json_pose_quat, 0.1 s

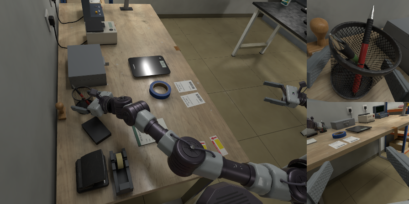R 483 -68 91, 58 81 -10, 82 -57 10, 104. L 628 827 43, 62 69 -38, 74 -67 0, 95. Camera 48 768 701, 59 -29 -76, -29 -95 13
{"right": {"position": [0.483, -0.068, 0.091], "rotation": [0.276, -0.641, -0.374, -0.611], "gripper": 0.104}, "left": {"position": [0.628, 0.827, 0.043], "rotation": [0.226, -0.759, -0.336, -0.509], "gripper": 0.095}}

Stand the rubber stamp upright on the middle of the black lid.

{"right": {"position": [0.483, -0.067, 0.091], "rotation": [0.276, -0.640, -0.374, -0.612]}, "left": {"position": [0.629, 0.826, 0.042], "rotation": [0.227, -0.759, -0.336, -0.510], "gripper": 0.074}}
